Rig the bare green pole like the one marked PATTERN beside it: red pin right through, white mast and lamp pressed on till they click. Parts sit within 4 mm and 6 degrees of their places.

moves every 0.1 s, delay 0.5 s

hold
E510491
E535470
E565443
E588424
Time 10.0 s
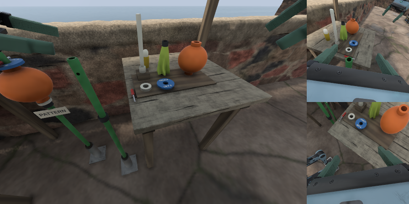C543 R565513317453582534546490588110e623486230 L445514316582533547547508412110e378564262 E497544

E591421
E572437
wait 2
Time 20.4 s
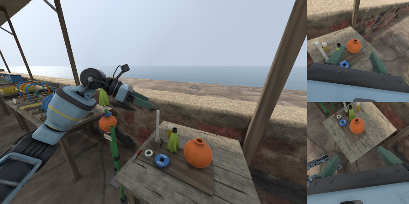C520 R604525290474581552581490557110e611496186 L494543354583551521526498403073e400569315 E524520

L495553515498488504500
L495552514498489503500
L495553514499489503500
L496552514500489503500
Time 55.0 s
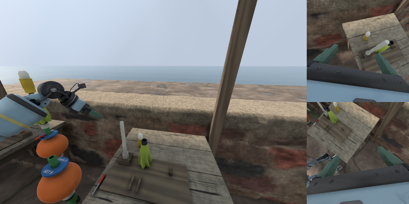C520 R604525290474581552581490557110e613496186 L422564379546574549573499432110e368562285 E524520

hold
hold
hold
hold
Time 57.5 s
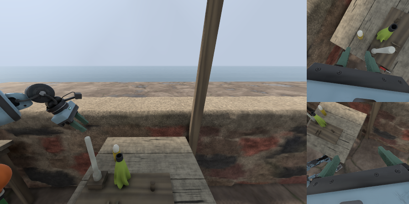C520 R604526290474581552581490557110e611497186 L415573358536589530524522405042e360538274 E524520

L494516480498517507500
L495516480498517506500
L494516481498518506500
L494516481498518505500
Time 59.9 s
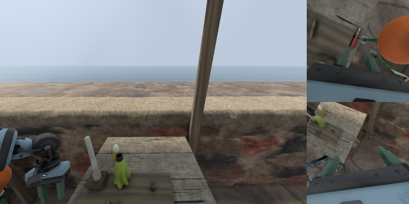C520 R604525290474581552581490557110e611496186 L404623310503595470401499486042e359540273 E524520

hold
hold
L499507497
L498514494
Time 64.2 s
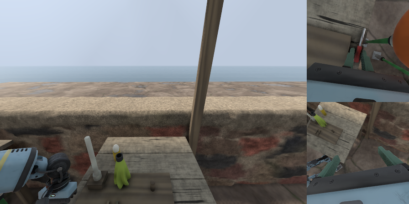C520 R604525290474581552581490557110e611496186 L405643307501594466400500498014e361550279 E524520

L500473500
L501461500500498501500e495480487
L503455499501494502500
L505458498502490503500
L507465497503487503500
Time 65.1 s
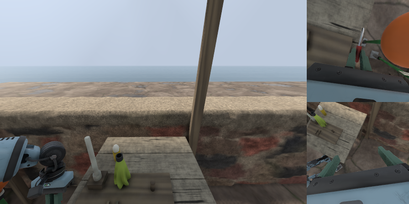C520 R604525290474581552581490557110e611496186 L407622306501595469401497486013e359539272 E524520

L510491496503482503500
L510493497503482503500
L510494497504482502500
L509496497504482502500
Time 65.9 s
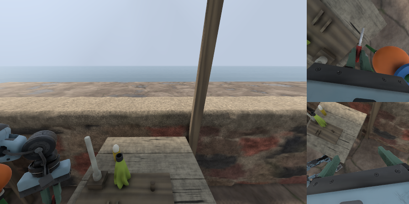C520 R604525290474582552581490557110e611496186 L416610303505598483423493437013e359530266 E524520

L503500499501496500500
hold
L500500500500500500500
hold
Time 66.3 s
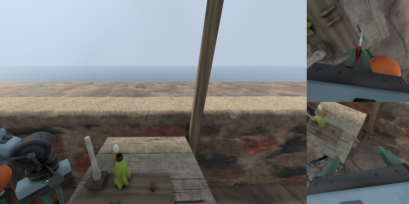C520 R604525290474581552581490557110e611496186 L419609302506599487438494421013e359528264 E524520

B499500501
B495496508
B488490520
B480483534
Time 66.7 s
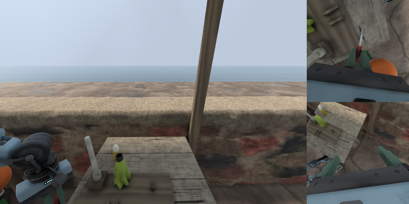C520 R604525290474581552581490557110e611496186 L419609302507599488440494420013e359528264 E524520

B472477547
B465471558
B461468566
B459465570
B458464572
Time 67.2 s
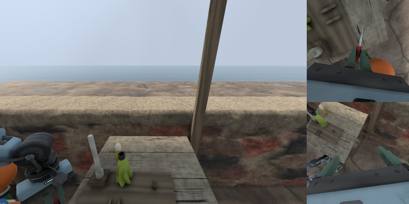C520 R604525290474582551581490557110e612496185 L419610302507599488440494420013e359528264 E524520

B459464571
B461466568
B466470560
B471475550
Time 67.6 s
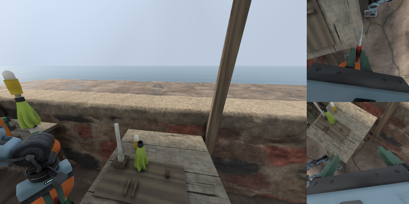C520 R604525290474582552581490557110e613496187 L419609302507599488440495420013e358528258 E524520

B478482538
B486489525
B494495511
hold
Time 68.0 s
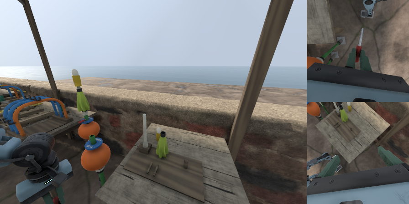C520 R604525290474582552581490557110e612496187 L419609302507599488440495420013e358528260 E524520

hold
hold
hold
hold
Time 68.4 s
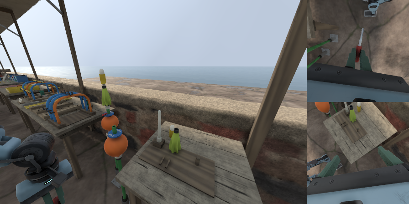C520 R604525290474581552581489557110e611496187 L419609302507599489440495420013e359528265 E524520

hold
hold
L502499506501496500500
L503497512502490500500
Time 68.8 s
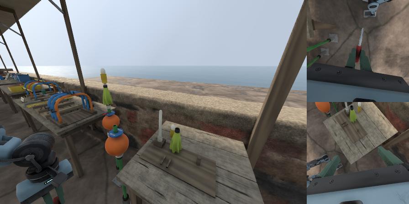C520 R604525290474582552581490557110e611496186 L419609302507599488440494420013e359528264 E524520

L505496518502486500500
L506495522503483501500
L506495524503482501500
L506495524503482500500
L507495524503481499500
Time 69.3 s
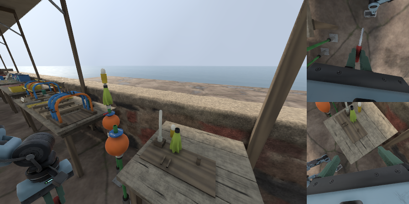C520 R604525290474581552581490557110e611496186 L420609304507599489444495417013e359529265 E524520

L507494524503481499500
L506494524503481499500
L506494525503481498500
L506494525503482498500
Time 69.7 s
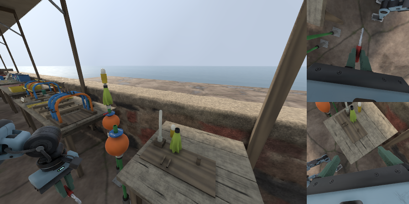C520 R604525290474582552581490557110e611496186 L423607313508600495467498406013e360534270 E524520

L507494525503482498500
L507494525503481498500
L506493526502481497500
L506493526502482497500
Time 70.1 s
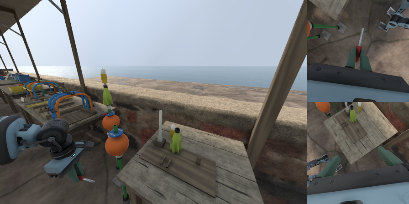C520 R604525290474582552581490557110e611496186 L426604325511599503499503400013e360541276 E524520

L506493526503482497500
L506492527503482496500
L506492527502482496500
L507492528502481496500
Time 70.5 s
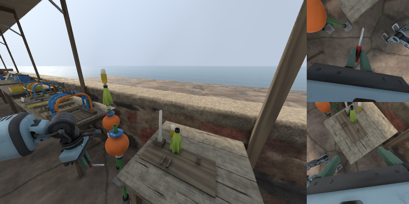C520 R604525290474582552581490557110e611496186 L428601335512599510524506403013e363552282 E524520

L507491529502482495500
L506490530502482495500
L505489531502482495500
L505488533502483495500
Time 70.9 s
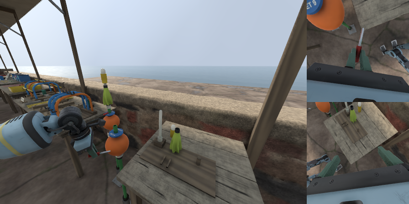C520 R604525290474582552581490557110e611496186 L431598347514598516550507414013e368563289 E524520

L504487534502484495500
L502487530502488496500
L500488523501493498500
L499493512
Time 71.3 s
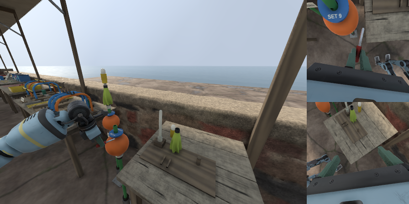C520 R604525290474582552581490557110e611496186 L434594359516596523572504431013e376570297 E524520

hold
hold
hold
L491502497501500499500
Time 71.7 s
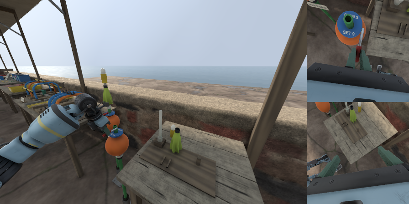C520 R604525290474582552581490557110e611496186 L435588373517594528585500448013e384572304 E524520

L482505495
L479511494
L483516494
L488521497500501500500
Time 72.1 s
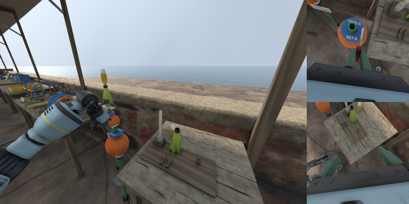C520 R604525290474582552581490557110e611496186 L435587375517594529586500449013e385572305 E524520

L492524500
L497523503
L501519506
L503511507
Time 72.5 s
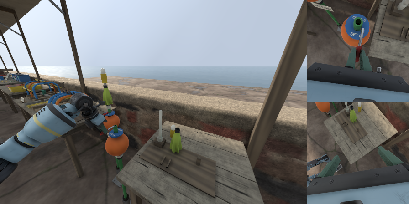C520 R604525290474581552581490557110e612496186 L427592373518594530586500449013e377571298 E524520

L504503506
L504499505
L503500505
L503500505
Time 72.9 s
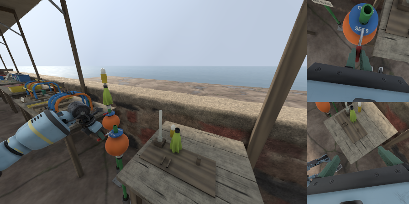C520 R604525290474581552581490557110e612496186 L425601374518594530585500448013e376572296 E524520

L504500506
L505499509
L508500513501500500500
L509500515
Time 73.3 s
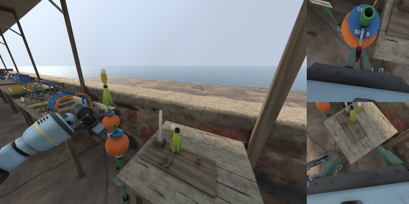C520 R604525290474581552581490557110e611496186 L427602376518594530585500448013e378574298 E524520

L510500515
L508499513
L506500510
L504500505
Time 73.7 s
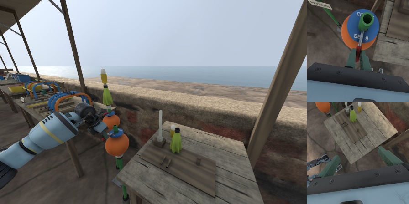C520 R604525290474582552581490557110e611496186 L429602380518594530585500448013e382576301 E524520

hold
hold
L500500500500500500525
hold
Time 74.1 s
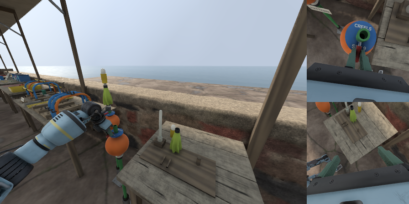C520 R604525290474582552581490557110e611496186 L432602386518594530585500448013e388577306 E524520

hold
hold
hold
hold
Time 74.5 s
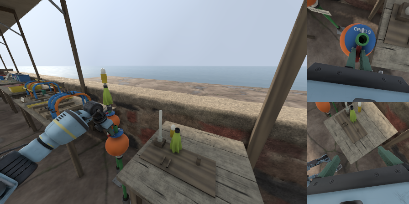C520 R604525290474582552581490557110e611496186 L433602386518594530585500448013e389577306 E524520

L495491493
L490481486500500500518
L487472479
L487468475500500499500
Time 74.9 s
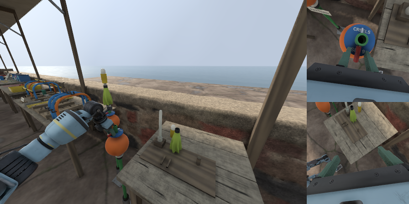C520 R604525290474582552581490557110e611496186 L433602386518594530585500448038e389577306 E524520

L494469477501501498500
L507475482503502497500
L524483488505502496500
L538489494507503494500
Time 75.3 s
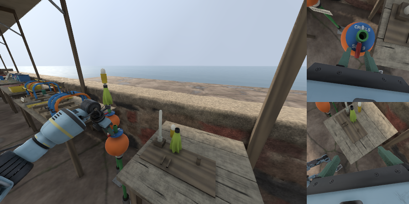C520 R604525290474581552581490557110e611496186 L430597382518594530585501448045e384574303 E524520

L548497500508504493500
L551503504508503493500
L552507508509503493500
L552510511509503493500
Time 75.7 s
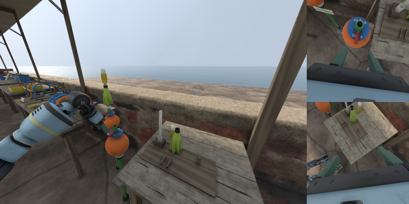C520 R604525290474581552581490557110e612496186 L430584373521592534585500447056e379570300 E524520

L550514512508503494500
L548515514508503495500
L546517516507503495500
L545519517507502495500
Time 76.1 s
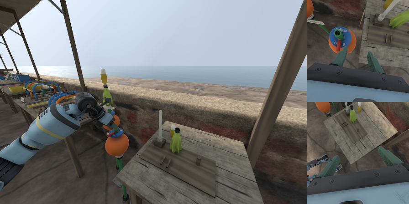C520 R604525290474582552581490557110e611496186 L454584374533583544582498442056e386576304 E524520

L544522519506502496500
L542524520506502496500
L538526522505501497500
L535528524505501497500
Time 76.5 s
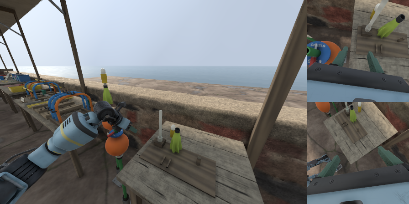C520 R604525290474582552581490557110e611496186 L473590379541576551579499439056e399585309 E524520

L531528525
L526529524502500499500
L518524521502500499500
L510518515
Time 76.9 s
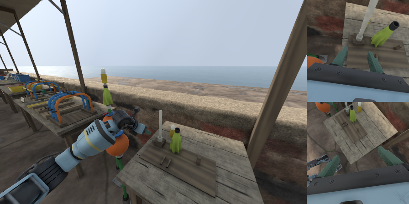C520 R604525290474582552581490557110e611496186 L492600388547568556577499436056e413592312 E524520

L504508508
hold
hold
L503506510
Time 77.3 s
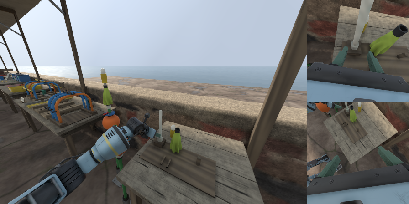C520 R604525290474582552581490557110e611496186 L505612398549565558576500435056e426594313 E524520

L507512520
L511514522
L511513519
L510511514
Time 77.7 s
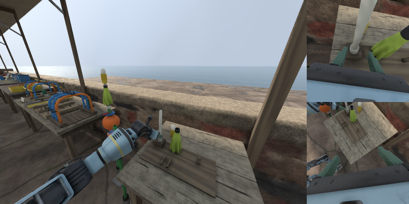C520 R604525290474582552581490557110e611496186 L507615401550564559576500435056e428594313 E524520

L508508510
L504504506
L501501502
hold
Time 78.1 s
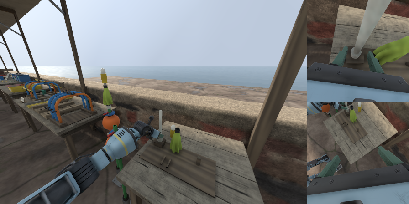C520 R604525290474582552581490557110e611496186 L510620409550564558576500435056e439591315 E524520

L500500499500500500460
L500500500500500500460
L500500500500500500460
L500499500500500500460
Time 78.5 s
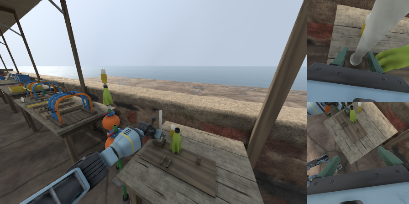C520 R604525290474582552581490557110e611496186 L513623413550564559577500436056e444589316 E524520

L500500500
hold
hold
hold
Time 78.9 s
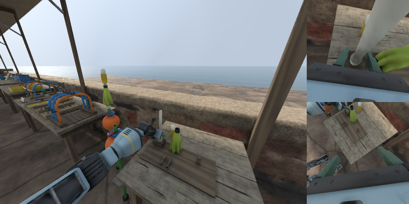C520 R604525290474582552581490557110e611496186 L513623412550564559577500436033e444589316 E524520

L500489500
L500476500
L499468500
L496467499500499500500
L487461495499496501500
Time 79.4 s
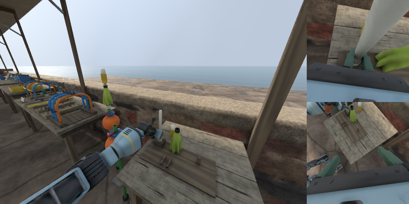C520 R604525290474581552581490557110e611496186 L513623412549564559577500436020e444589316 E524520

L478457491498493501500
L468460487498490501500
L462463484499488501500
L459467483499486501500
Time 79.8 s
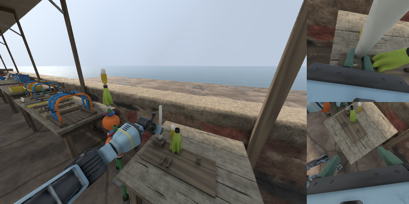C520 R604525290474581552581490557110e611496186 L512609412549564559577500437020e441586318 E524520

L457470482499486500500
L455473481499486500500
L453474480500486500500
L452475480500486500500
